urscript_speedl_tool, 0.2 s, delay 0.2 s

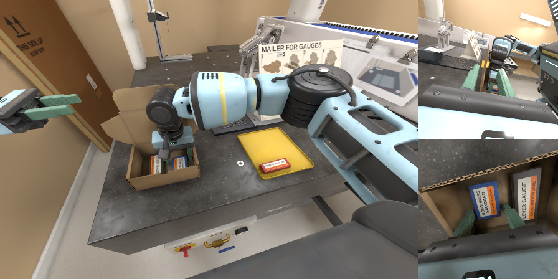R -104 390 286, 0 100 0, -97 0 -23, 65. L -330 178 288, 97 0 25, 25 0 -97, 40. Base. Head -14 46. Camera 399, 0 72 70, 100 0 0

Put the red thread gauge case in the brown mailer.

speedl(in_tool([0.035, -0.029, -0.207, -0.03, 0.01, 0.00]), a=5) # right
rq_move(108) # right
speedl(in_tool([0.000, 0.000, 0.000, 0.00, 0.00, 0.00]), a=5) # left
rq_move(163) # left
set_base([0.000, 0.000, 0.00])
set_head([0.00, 0.00])
